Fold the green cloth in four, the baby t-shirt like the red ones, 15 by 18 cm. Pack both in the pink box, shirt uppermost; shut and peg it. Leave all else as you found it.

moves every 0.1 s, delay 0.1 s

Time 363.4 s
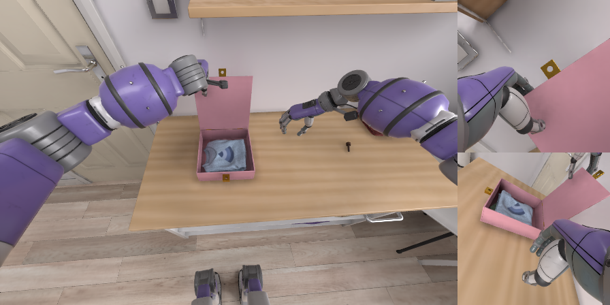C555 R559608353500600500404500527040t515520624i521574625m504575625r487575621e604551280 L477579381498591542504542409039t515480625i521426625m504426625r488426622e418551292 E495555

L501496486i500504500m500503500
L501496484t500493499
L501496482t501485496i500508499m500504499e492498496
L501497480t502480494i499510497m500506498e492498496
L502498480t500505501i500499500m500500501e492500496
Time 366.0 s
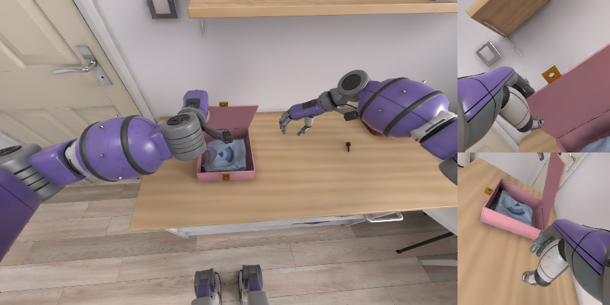C555 R559608353500600500404500527040t515520624i521574625m504575625r487575621e604551280 L479582346497584554504554416030t515475624i521430625m504431625r488430622e407561281 E495555

L502516479505500501500
L502517480505500501500
L501519482505500500500e500512490
L501521482505500500500
L501521483505500501500
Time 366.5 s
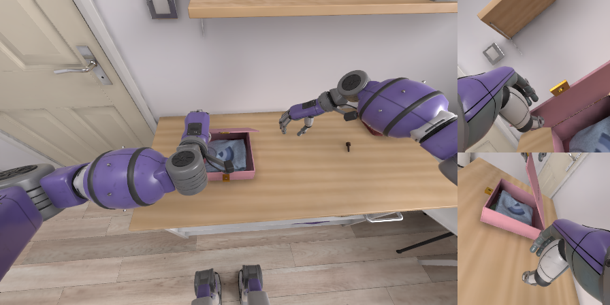C555 R559608353500600500404500527040t515520624i521574625m504575625r487575621e604551280 L479590336496579561503561421030t515476624i521430625m504431625r488430622e407568275 E495555

L501522484505500501500
L501523486505500500500
L501522488505500500500e502511491
L501521490505500500500e503510493
L500520491505500500500e503510493
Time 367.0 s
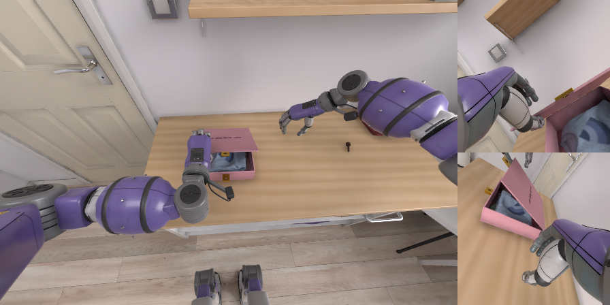C555 R559608353500600500404500527040t515520624i521574625m504575625r487575621e604551280 L480601328496573568503569427030t515476624i521430625m504431625r488430622e408575269 E495555

L500520492504500500500e504510492
L500518493504500501500e504509493
L501516494504500501500e505508494
L501516495504500500500e505508495
L501515495504500500500e505507495
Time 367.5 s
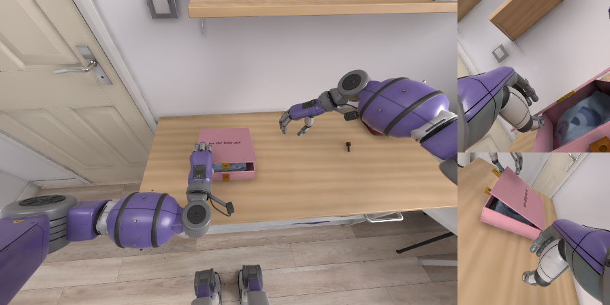C555 R559608353500600500404500527040t515520624i521574625m504575625r487575621e604551280 L480611325495567574502574433030t515476624i521430625m504431625r488430622e410579266 E495555

L500514496503500500500
L500508498
hold
L500500500500500500500
hold
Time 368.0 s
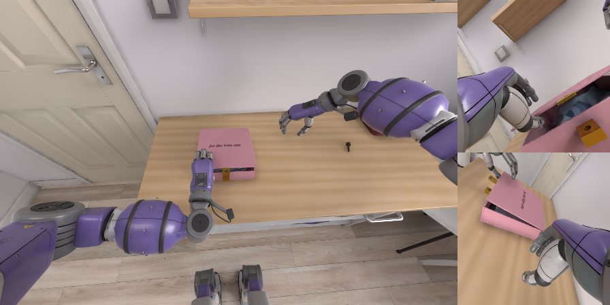C555 R559608353500600500404500527040t515520624i521574625m504575625r487575621e604551280 L480615323495564576502577436030t515476624i521430625m504431625r488430622e411581264 E495555

L500500499
L500501497
L500501494
L501502493
L501502493
L501502493
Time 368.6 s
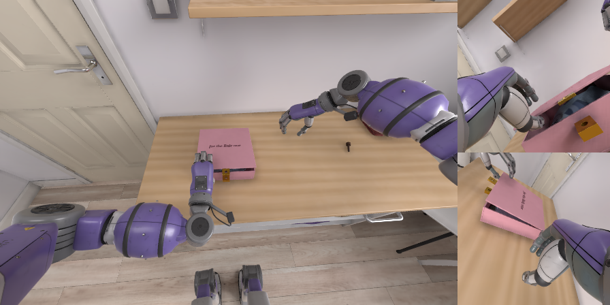C555 R559608353500600500404500527040t515520624i521574625m504575625r487575621e604551280 L481616321495564576502577436030t515476624i521430625m504431625r488430622e411582263 E495555

L500503493
L500503494
L500503494
L500503493
L501503493
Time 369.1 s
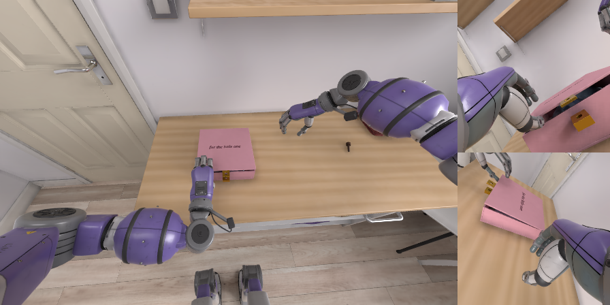C555 R559608353500600500404500527040t515520624i521574625m504575625r487575621e604551280 L481617317495564576502577436030t515476624i521430625m504431625r488430622e411584261 E495555

L501501493
L501500493
L500500493e500500500
L500500494
L500500496
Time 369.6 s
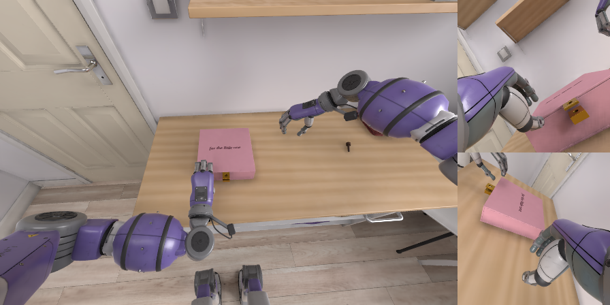C555 R559608353500600500404500527040t515520624i521574625m504575625r487575621e604551280 L481618314495564576502577436030t515476624i521430625m504431625r488430622e411584260 E495555

hold
hold
hold
L501500500e500504492
Le498511478
Le498516466
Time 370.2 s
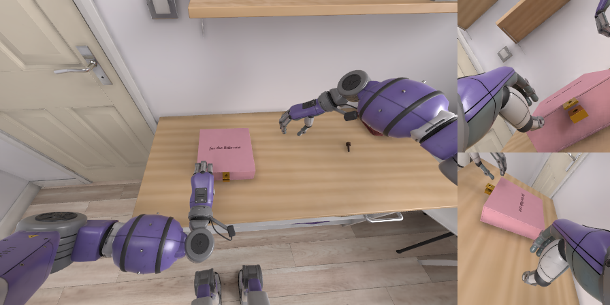C555 R559608353500600500404500527040t515520624i521574625m504575625r487575621e604551280 L481618313495565576502576435030t515476624i521430625m504431625r488430622e411586256 E495555

Le500516461
Le503515460
Le506514460
Le509514459
Le512512460
